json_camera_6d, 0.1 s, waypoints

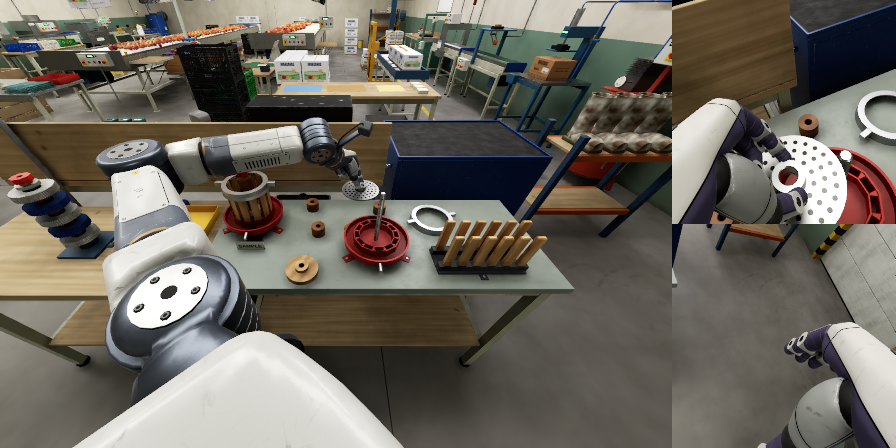R 612 155 -23, 0 74 68, 76 -44 48, 96, tips 15 -12 123, 21 106 124, 4 106 125, -13 107 122, -28 104 102. L 71 -116 676, 46 68 57, -8 67 -74, 15, tips 16 -26 124, 15 -66 125, 6 -45 63, -10 -42 56, -22 -42 50. Head 50 43. Camera 648, 0 -74 -68
{"right": {"position": [0.612, 0.155, -0.023], "rotation": [-0.648, -0.514, 0.562, 0.761, -0.438, 0.478], "gripper": 0.096, "thumb": [0.015, -0.012, 0.123], "index": [0.021, 0.106, 0.124], "middle": [0.004, 0.106, 0.125], "ring": [-0.013, 0.107, 0.122], "little": [-0.028, 0.104, 0.102]}, "left": {"position": [0.071, -0.116, 0.676], "rotation": [0.882, -0.297, -0.365, -0.079, 0.671, -0.738], "gripper": 0.015, "thumb": [0.016, -0.026, 0.124], "index": [0.015, -0.066, 0.125], "middle": [0.006, -0.045, 0.063], "ring": [-0.010, -0.042, 0.056], "little": [-0.022, -0.042, 0.050]}, "head": [0.865, 0.742]}

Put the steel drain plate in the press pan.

{"right": {"position": [0.612, 0.157, -0.024], "rotation": [-0.647, -0.516, 0.562, 0.763, -0.437, 0.476], "gripper": 0.096, "thumb": [0.015, -0.012, 0.123], "index": [0.021, 0.106, 0.124], "middle": [0.004, 0.106, 0.125], "ring": [-0.013, 0.107, 0.122], "little": [-0.028, 0.104, 0.102]}, "left": {"position": [0.119, -0.125, 0.676], "rotation": [0.865, -0.226, -0.449, -0.201, 0.663, -0.721], "gripper": 0.001, "thumb": [0.018, -0.044, 0.119], "index": [0.018, -0.048, 0.119], "middle": [0.006, -0.044, 0.064], "ring": [-0.011, -0.043, 0.056], "little": [-0.021, -0.042, 0.050]}, "head": [0.863, 0.742]}
